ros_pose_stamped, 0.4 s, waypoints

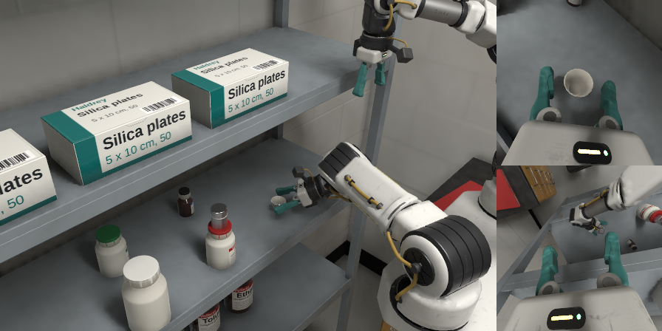R 402 -113 1464, 0 0 -100, 0 100 0, 72. L 579 -30 1085, 69 55 -48, 63 -78 0, 72. Camera -98 764 1889, 59 -59 -55, -70 -71 0
right_pose: {position: {x: 0.4015, y: -0.1126, z: 1.4636}, orientation: {x: 0.000, y: -1.000, z: 0.000, w: 0.001}}
right_gripper: {position: 0.0720}
left_pose: {position: {x: 0.5789, y: -0.0296, z: 1.0847}, orientation: {x: -0.811, y: -0.285, z: -0.482, w: 0.169}}
left_gripper: {position: 0.0720}

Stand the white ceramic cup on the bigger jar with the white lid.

right_pose: {position: {x: 0.4013, y: -0.1127, z: 1.4636}, orientation: {x: 0.000, y: -1.000, z: 0.000, w: 0.001}}
left_pose: {position: {x: 0.5850, y: -0.0246, z: 1.0776}, orientation: {x: -0.813, y: -0.284, z: -0.481, w: 0.163}}
left_gripper: {position: 0.0340}
